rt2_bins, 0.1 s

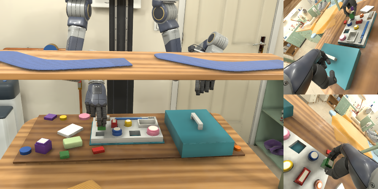R 554 -96 86, 0 0 -100, 100 4 0, 25, tips 15 24 124, 23 65 125, 7 64 125, -10 43 56, -22 41 51. L 455 310 151, 0 0 -100, -82 58 0, 11, tips 18 -28 107, 17 -66 108, 6 -44 74, -10 -40 66, -21 -39 60. Base. Camera 1468 -67 541, -93 12 -35, 11 99 4

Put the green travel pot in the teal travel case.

0 129 127 127 128 128 128 229 128 128 128 128 128 128 128 128 128 128 128 128 128 128 128 128 128 128 128 128 128 224 128 128 128 128 128 128 128 128 128 128 128 128 128 128 128 128 128 128
